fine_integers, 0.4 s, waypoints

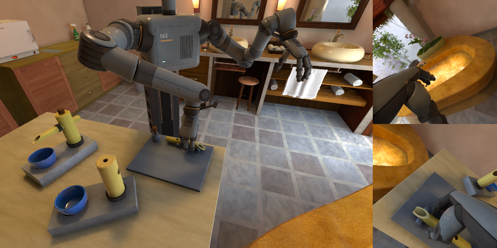R 451 -104 44, -17 19 -97, 63 -73 -25, 29, tips 17 24 124, 26 70 125, 6 70 125, -13 40 67. L 501 342 288, 0 0 -100, -100 0 0, 96, tips 17 13 122, 29 -106 123, 6 -107 125, -18 -107 121. Base. Camera 930 -415 553, -70 41 -58, 50 87 1
45068,-10369,4381,-27168,-10146,1326,2933,1704,2388,12355,2559,6963,12458,560,6978,12459,-1312,4043,6660,50073,34195,28786,22206,-22204,-8,9600,1684,1262,12196,2906,-10597,12349,560,-10689,12460,-1799,-10703,12099,0,0,0

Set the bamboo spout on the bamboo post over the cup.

45018,-10393,4297,-27214,-10302,1179,1738,1803,3400,12113,2556,6422,12305,560,6476,12310,-1312,4027,6313,50059,34139,28778,22206,-22206,-5,9600,1684,1262,12196,2906,-10597,12349,560,-10689,12459,-1799,-10703,12099,-1,0,6
